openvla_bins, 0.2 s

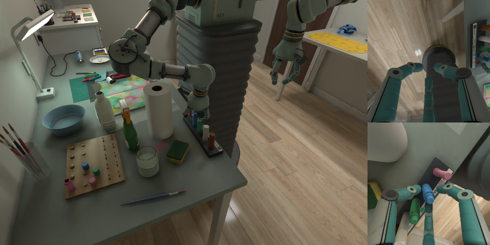R 52 -26 925, -7 61 79, 88 -33 34, 37, tips 0 -27 146, 23 13 146, -23 13 146. L 363 -165 783, 0 76 65, -80 39 -46, 28, tips 0 22 147, 19 -11 147, -19 -11 146. Base. Camera 648, 0 -77 -64

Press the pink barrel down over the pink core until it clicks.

128 111 113 128 128 128 67 128 128 128 128 128 128 128 128 128 128 128 128 128 128 128 50 128 128 128 128 128 128 128 128 128 128 128 128
